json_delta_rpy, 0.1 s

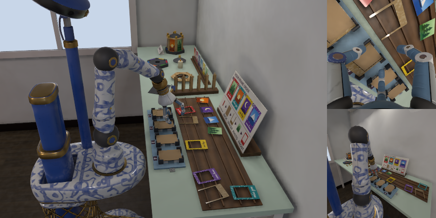R 397 229 80, 34 -2 -94, 42 -89 16, 79, tips 0 -48 147, 41 23 147, -41 24 147. Base. Camera 208 -1028 895, 9 85 -52, 99 -11 0

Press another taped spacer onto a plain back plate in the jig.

{"arm": {"position": {"x": 4.1, "y": 0.0, "z": 0.4}}}
